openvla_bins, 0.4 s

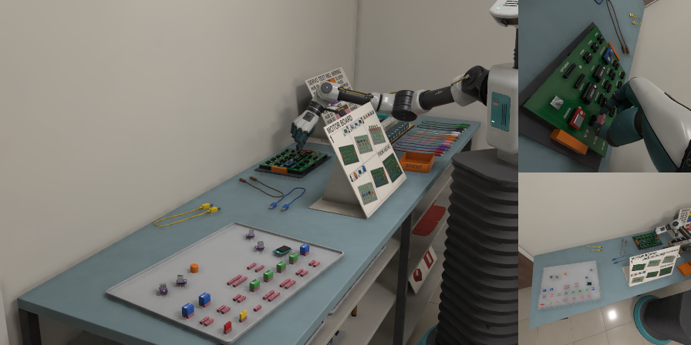R 158 -102 2441, -30 84 45, -48 27 -84, 6, tips 16 32 124, 16 62 125, 7 45 63, -10 43 56, -22 42 51. Base. Camera 722, 0 -95 -31

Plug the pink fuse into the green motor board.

128 130 128 128 128 128 0 129 128 128 128 128 128 128 128 128 128 128 128 128 128 128 128 128 128
